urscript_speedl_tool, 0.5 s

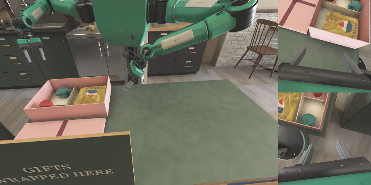R -647 324 782, 16 93 -34, -87 -3 -49, 65. L -88 388 592, -62 78 -11, -19 -2 98, 105. Base. Camera 541, -1 61 79, 100 2 0

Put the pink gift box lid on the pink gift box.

speedl(in_tool([0.000, -0.001, 0.000, 0.00, 0.00, 0.00]), a=5) # right
rq_move(105) # right
speedl(in_tool([-0.106, -0.012, -0.040, -0.08, 0.08, 0.15]), a=5) # left
rq_move(1) # left
set_base([0.000, 0.000, 0.000])
